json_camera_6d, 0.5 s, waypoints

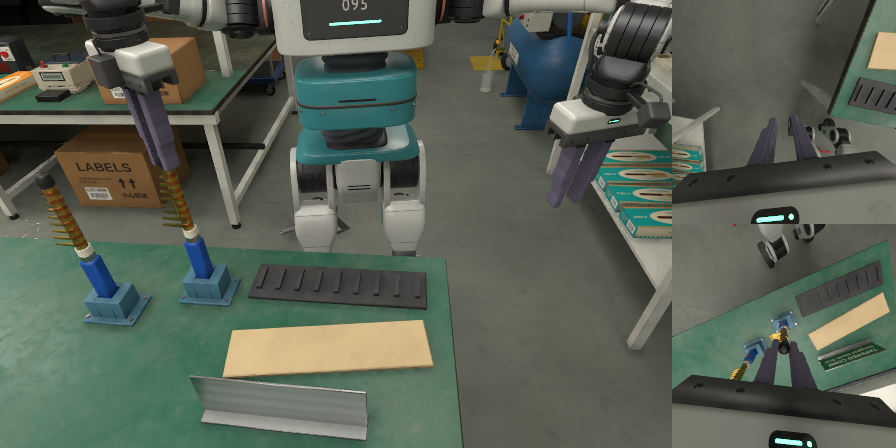R -258 -99 636, 6 78 62, 78 35 -52, 20. L 375 -46 693, 3 72 69, -97 18 -14, 26. Base. Camera 590, -6 -79 -62
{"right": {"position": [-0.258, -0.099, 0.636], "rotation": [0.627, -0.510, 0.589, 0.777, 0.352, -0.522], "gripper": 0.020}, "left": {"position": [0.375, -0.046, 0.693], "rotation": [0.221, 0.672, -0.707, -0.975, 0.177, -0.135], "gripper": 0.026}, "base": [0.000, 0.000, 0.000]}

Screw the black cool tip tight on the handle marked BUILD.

{"right": {"position": [-0.258, -0.099, 0.636], "rotation": [0.986, 0.049, -0.160, -0.156, 0.619, -0.770], "gripper": 0.014}, "left": {"position": [0.375, -0.046, 0.693], "rotation": [0.221, 0.672, -0.707, -0.975, 0.178, -0.135], "gripper": 0.026}, "base": [0.000, 0.000, 0.000]}
